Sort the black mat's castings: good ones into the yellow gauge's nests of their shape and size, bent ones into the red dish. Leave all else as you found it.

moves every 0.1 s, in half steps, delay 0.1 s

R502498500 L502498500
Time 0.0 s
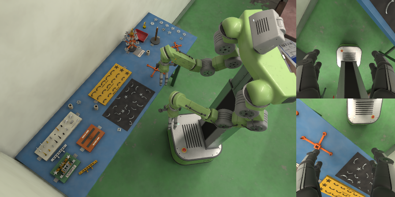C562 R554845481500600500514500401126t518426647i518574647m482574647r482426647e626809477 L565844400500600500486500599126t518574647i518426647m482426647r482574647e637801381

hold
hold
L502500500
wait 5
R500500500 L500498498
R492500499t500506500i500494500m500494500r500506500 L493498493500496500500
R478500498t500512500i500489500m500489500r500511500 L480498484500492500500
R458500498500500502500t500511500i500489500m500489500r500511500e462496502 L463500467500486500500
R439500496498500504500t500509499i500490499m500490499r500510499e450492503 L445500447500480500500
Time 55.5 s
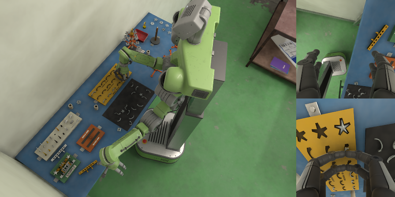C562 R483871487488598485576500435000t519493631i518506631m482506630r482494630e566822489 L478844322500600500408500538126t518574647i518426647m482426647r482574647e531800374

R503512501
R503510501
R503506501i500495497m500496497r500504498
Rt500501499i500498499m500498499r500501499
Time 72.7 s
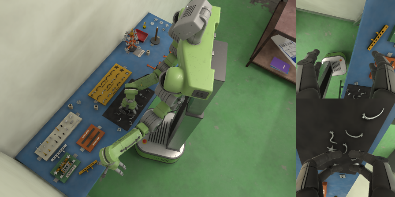C562 R499869417494598482595501470014t519485631i518515631m482515631r482485631e559822479 L478844322500600500408500538126t518574647i518426647m482426647r482574647e531800375

hold
hold
hold
R501506502
R499516503
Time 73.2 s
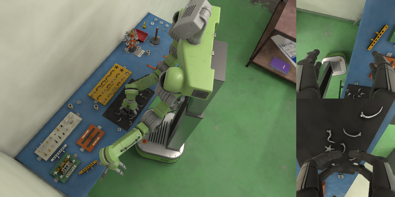C562 R499869416494598482595500470014t519485631i518515631m482515631r482485631e559823478 L477844322500600500408500538126t518574647i518426647m482426647r482574647e531800375

R499522503
R501522502500502500500
R501518502
R503512501t500503500i500497500m500497500r500503500
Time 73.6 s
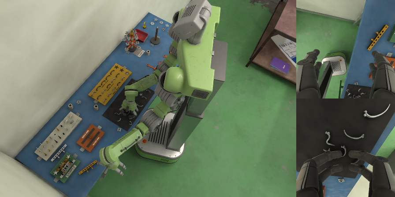C562 R498874416494598482595500469014t519485631i518515631m482515631r482485631e559823479 L477844322500600500408500538126t518574647i518426647m482426647r482574647e531800375

R503506501t500506500i500495500m500495500r500505500
Ri500495500m500495500r500505500
Rt500504500i500495500m500495500r500505500
Rt500504500i500495500m500495500r500505500
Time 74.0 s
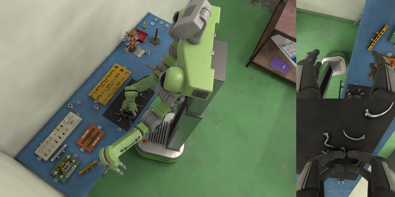C562 R498875416494598482595500469003t519491631i518510631m482510631r482490631e559823479 L478844322500600500408500538126t518574647i518426647m482426647r482574647e531800375

Ri500495500m500495500r500505500
Rt500504500i500496500m500496500r500504500
Rt500502499i500496498m500496498r500504498
Rt500503497i500494496m500494496r500506496
